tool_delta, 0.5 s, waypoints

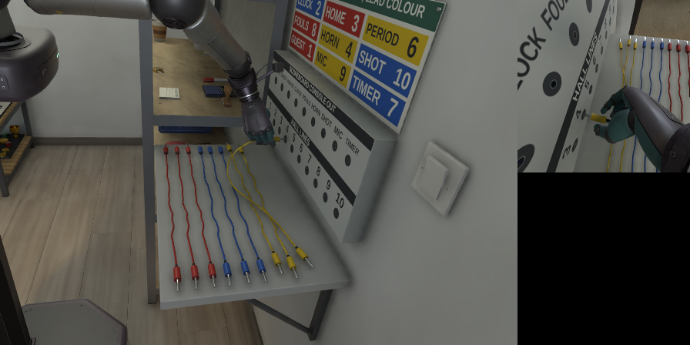R 100 455 980, 46 76 46, 16 44 -88, 13, tips 15 27 125, 15 66 125, 7 44 74, -10 40 66, -22 39 59. Base. Camera 607, 7 51 86, 99 -13 0

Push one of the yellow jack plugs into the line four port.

R501498503500501491499t500501500i499501500m500500500r500500500l500500499 B501501500
